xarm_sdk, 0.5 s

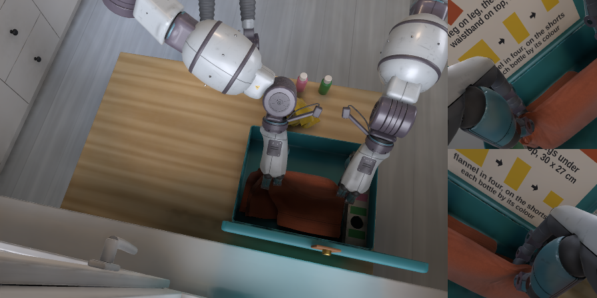R 908 138 911, 4 -1 -100, 98 -21 4, 3, tips 20 47 152, 32 70 154, 6 72 154. L 949 335 908, 4 -1 -100, -93 38 -4, 0, tips 28 -53 152, 26 -75 156, 6 -61 151. Camera 1217 38 1873, -37 -4 -93, 0 100 -4
right.set_servo_cartesian([908.2, 138.2, 910.8, 177.7, -0.2, 78.1])
right.set_gripper_position(20)
right.move_thumb(19.6, 47.4, 151.7)
right.move_index(31.9, 69.6, 153.5)
right.move_middle(6.0, 71.6, 153.9)
left.set_servo_cartesian([949.2, 334.8, 908.0, -177.6, 0.4, -112.0])
left.set_gripper_position(0)
left.move_thumb(27.8, -52.8, 151.6)
left.move_index(26.2, -74.7, 156.3)
left.move_middle(6.1, -61.3, 151.1)

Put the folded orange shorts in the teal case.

right.set_servo_cartesian([876.4, 145.2, 879.5, 184.5, -0.4, 78.0])
right.set_gripper_position(0)
right.move_thumb(25.6, 77.2, 138.7)
right.move_index(29.4, 50.4, 144.8)
right.move_middle(6.2, 60.7, 148.8)
left.set_servo_cartesian([916.5, 341.3, 875.5, -184.5, 0.5, -112.2])
left.move_thumb(26.4, -80.9, 137.9)
left.move_index(28.7, -45.1, 144.3)
left.move_middle(6.6, -57.5, 148.8)
